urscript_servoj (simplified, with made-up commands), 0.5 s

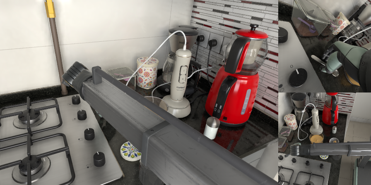R joints 76 90 232 238 -37 -84 74, 160 -898 16, -5 8 -100, -86 -50 0, 25, tips 15 27 124, 23 67 125, 6 67 125, -10 40 66. Torso joints 609. Camera 341 -259 493, -40 -77 -50, -90 44 4
servoj([1.3293, 1.5717, 0.232, 0.238, -0.6458, -1.4746, 1.2830])
rq_move(188)
set_thumb([0.015, 0.027, 0.124])
set_index([0.023, 0.067, 0.125])
set_middle([0.006, 0.067, 0.125])
set_ring([-0.010, 0.040, 0.066])
set_torso([0.609])

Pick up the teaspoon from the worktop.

rq_move(218)
set_thumb([0.015, 0.033, 0.124])
set_index([0.024, 0.061, 0.126])
set_middle([0.006, 0.061, 0.125])
